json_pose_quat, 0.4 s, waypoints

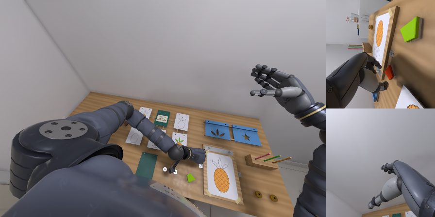R 512 -71 505, -4 100 -4, 99 5 15, 96, tips 15 -12 123, 21 106 124, 4 106 125, -13 107 122, -28 104 102. L 385 -39 43, 63 -1 -78, 1 100 0, 28, tips 15 -17 124, 15 -76 126, 6 -43 74, -10 -40 66, -21 -40 59. Base. Camera 115 39 719, 53 32 -79, 51 -86 0
{"right": {"position": [0.512, -0.071, 0.505], "rotation": [0.462, -0.458, -0.557, -0.516], "gripper": 0.096, "thumb": [0.015, -0.012, 0.123], "index": [0.021, 0.106, 0.124], "middle": [0.004, 0.106, 0.125], "ring": [-0.013, 0.107, 0.122], "little": [-0.028, 0.104, 0.102]}, "left": {"position": [0.385, -0.039, 0.043], "rotation": [0.334, 0.005, 0.942, -0.004], "gripper": 0.028, "thumb": [0.015, -0.017, 0.124], "index": [0.015, -0.076, 0.126], "middle": [0.006, -0.043, 0.074], "ring": [-0.010, -0.040, 0.066], "little": [-0.021, -0.040, 0.059]}, "base": [0.000, 0.000, 0.000]}

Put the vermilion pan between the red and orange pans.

{"right": {"position": [0.512, -0.070, 0.505]}, "left": {"position": [0.384, -0.038, 0.021], "little": [-0.021, -0.039, 0.059]}}
